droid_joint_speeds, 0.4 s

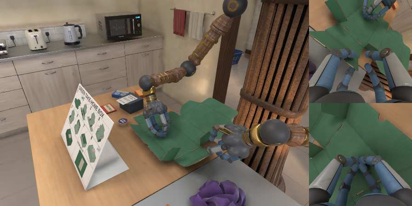R joints 61 29 -77 95 59 -88 112, 623 -137 816, 1 55 -84, 1 -84 -55, 2, tips 0 -17 178, 12 -6 177, 0 4 171, -11 -6 177. L joints 84 35 -98 113 75 -83 119, 529 136 893, 1 -70 -72, 1 -72 70, 43, tips 0 31 179, 32 0 179, 0 -31 179, -32 0 179. Torso joints 420. Base. Camera 1096 554 1487, -46 -74 -50, -85 53 -1

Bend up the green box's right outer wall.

[0.00, 0.00, 0.00, 0.00, 0.00, 0.00, 0.00, 0.97, 0.000, 0.000, 0.000, 0.000, 0.000, 0.000, 0.000, 0.000, 0.000, 0.000, 0.000, 0.000, 0.02, 0.07, 0.04, 0.04, 0.06, -0.03, 0.00, 0.80, 0.000, 0.000, 0.000, 0.000, 0.000, 0.000, 0.000, 0.003, -0.002, 0.000, 0.000, 0.000, 0.000, 0.000, 0.000, 0.000]
